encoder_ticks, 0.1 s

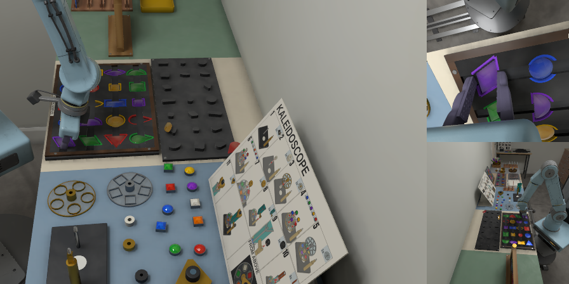R joints 40 24 -5 142 -11 36 -18, 239 -192 823, -24 17 -96, 58 82 0, 33. Torso joints 443. Base. Camera -188 -1061 1672, 56 48 -68, 71 -70 8
2507,2320,1987,3658,1923,2463,1843,33,443,0,0,2048

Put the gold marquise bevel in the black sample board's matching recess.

2504,2299,1986,3655,1915,2491,1837,45,443,0,0,2048
